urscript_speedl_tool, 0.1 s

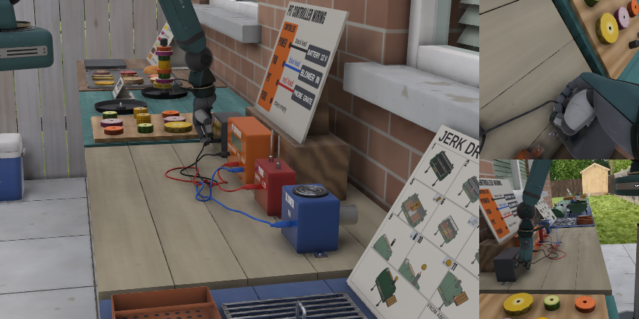R -75 482 1907, 33 81 -48, -20 56 81, 0, tips 19 38 105, 20 54 107, 7 44 65. Base. Camera 514, 0 26 96, 100 -1 0

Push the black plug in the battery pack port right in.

speedl(in_tool([0.013, -0.005, 0.000, 0.00, 0.00, 0.00]), a=5)
rq_move(226)
set_thumb([0.000, -0.032, 0.011])
set_index([0.003, 0.021, -0.002])
set_middle([0.000, -0.015, 0.035])
set_base([0.000, 0.000, 0.00])
